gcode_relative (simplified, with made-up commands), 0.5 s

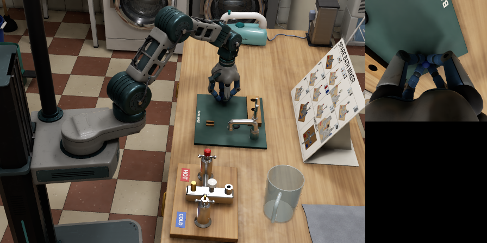R 591 262 28, 0 0 -100, -1 100 0, 14, tips 0 -17 156, 16 0 157, 0 16 157, -17 0 157. Base. Camera 187 -1316 1221, 12 77 -63, 99 -13 3

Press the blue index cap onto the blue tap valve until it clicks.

G91 G1 X-2.4 Y-8.3 Z42.7 A1.2 B-2.7 C-0.3 S0.0
